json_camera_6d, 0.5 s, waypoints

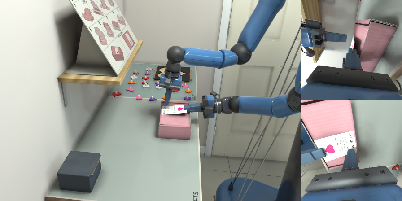R 74 1 1280, -14 87 47, -99 -16 1, 0. L 163 36 1269, -99 8 13, 13 88 45, 0. Base. Camera 704, 1 -88 -47
{"right": {"position": [0.074, 0.001, 1.280], "rotation": [-0.084, 0.467, -0.880, -0.987, -0.160, 0.009], "gripper": 0.000}, "left": {"position": [0.163, 0.036, 1.269], "rotation": [0.078, -0.460, 0.884, 0.134, 0.884, 0.448], "gripper": 0.000}, "base": [0.000, 0.000, 0.000]}

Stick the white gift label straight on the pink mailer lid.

{"right": {"position": [0.072, 0.040, 1.279], "rotation": [-0.084, 0.462, -0.883, -0.995, -0.094, 0.045], "gripper": 0.000}, "left": {"position": [0.163, 0.035, 1.269], "rotation": [0.078, -0.460, 0.884, 0.135, 0.884, 0.448], "gripper": 0.014}, "base": [0.000, 0.000, 0.000]}
